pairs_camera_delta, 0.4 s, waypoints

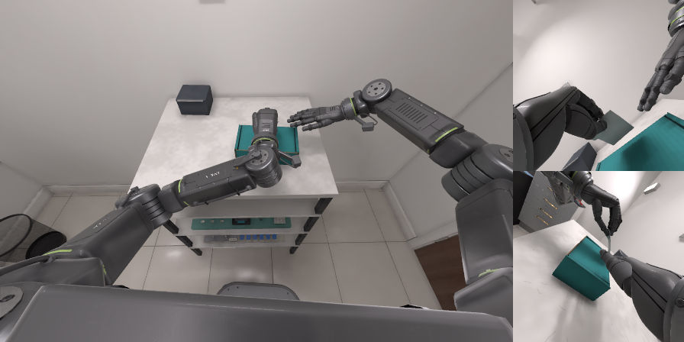R 184 -120 621, -28 55 79, -95 -29 -13, 24, tips 46 87 63, 23 119 84, 4 129 86, -15 122 82, -34 103 71. L 39 -145 549, 4 -25 97, -4 97 25, 0, tips 13 -35 103, 17 -44 104, 4 -44 104, -11 -40 102, -24 -42 92. Base. Camera 1354, 0 -59 -81

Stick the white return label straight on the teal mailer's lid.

R: position x=-17 y=+0 z=+5 grip=-1 thumb thumb_x=+0 thumb_y=+0 thumb_z=+0 index index_x=+0 index_y=+2 index_z=-3 middle middle_x=+0 middle_y=-1 middle_z=+0 ring ring_x=+0 ring_y=-1 ring_z=-1 little little_x=+0 little_y=+0 little_z=+0 | L: position x=+1 y=+8 z=+18 rotation rx=+0.0 ry=+0.5 rz=+4.4 thumb thumb_x=-1 thumb_y=-6 thumb_z=-2 index index_x=+0 index_y=+5 index_z=-2 middle middle_x=-1 middle_y=+2 middle_z=-1 ring ring_x=+0 ring_y=+0 ring_z=+0 little little_x=+0 little_y=+0 little_z=+0 | base forward=+0 left=+0 turn_left=+0.0
